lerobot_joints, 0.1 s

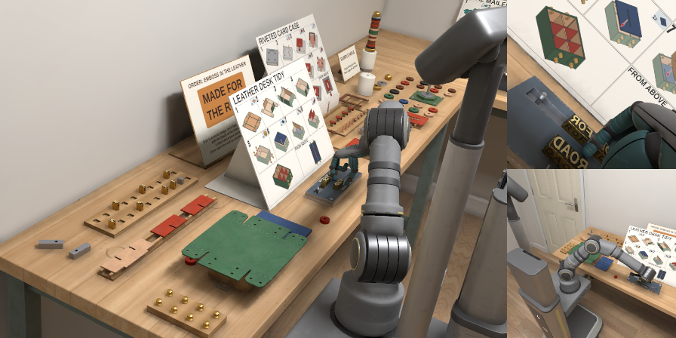R joints 57 33 -22 85 55 65 -96, 301 -423 34, 1 5 -100, 100 -4 1, 13, tips 13 21 104, 13 57 106, 6 36 58. Torso joints 404. Base. Camera -196 1185 887, 38 -80 -46, -87 -48 12
{"j1.pos": 57.1, "j2.pos": 33.4, "j3.pos": -21.7, "j4.pos": 84.8, "j5.pos": 54.6, "j6.pos": 65.3, "j7.pos": -96.2, "grip.pos": 16, "thumb_x.pos": 12.8, "thumb_y.pos": 21.1, "thumb_z.pos": 104.5, "index_x.pos": 12.8, "index_y.pos": 57.2, "index_z.pos": 105.6, "middle_x.pos": 5.6, "middle_y.pos": 36.1, "middle_z.pos": 57.7, "t1.pos": 403.9, "forward.pos": 0.0, "left.pos": 0.0, "turn_left.pos": 0.0}

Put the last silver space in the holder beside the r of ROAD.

{"j1.pos": 56.3, "j2.pos": 31.2, "j3.pos": -22.2, "j4.pos": 84.8, "j5.pos": 53.3, "j6.pos": 66.5, "j7.pos": -94.1, "grip.pos": 17, "thumb_x.pos": 13.0, "thumb_y.pos": 20.3, "thumb_z.pos": 104.5, "index_x.pos": 12.7, "index_y.pos": 57.6, "index_z.pos": 105.6, "middle_x.pos": 5.6, "middle_y.pos": 36.1, "middle_z.pos": 61.7, "t1.pos": 403.9, "forward.pos": 0.1, "left.pos": 0.2, "turn_left.pos": 0.0}
